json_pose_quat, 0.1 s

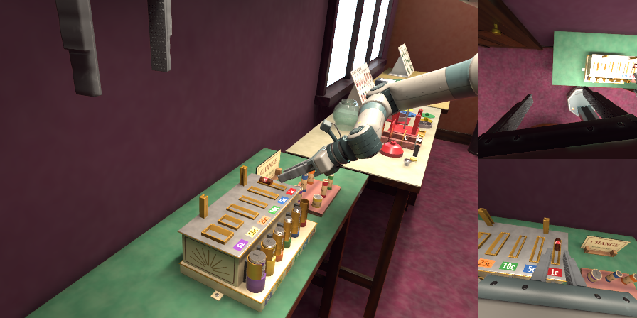R 597 -223 178, 77 -16 -62, -20 -98 0, 30. L 686 375 585, 0 0 -100, 0 -100 0, 128. Base. Camera 431 725 673, 29 -86 -43, -94 -33 4
{"right": {"position": [0.597, -0.223, 0.178], "rotation": [0.045, 0.894, -0.090, 0.436], "gripper": 0.030}, "left": {"position": [0.686, 0.375, 0.585], "rotation": [0.000, -1.000, 0.000, 0.001], "gripper": 0.128}, "base": [0.000, 0.000, 0.000]}

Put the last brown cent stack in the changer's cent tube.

{"right": {"position": [0.613, -0.227, 0.175], "rotation": [0.053, 0.841, -0.086, 0.531]}}
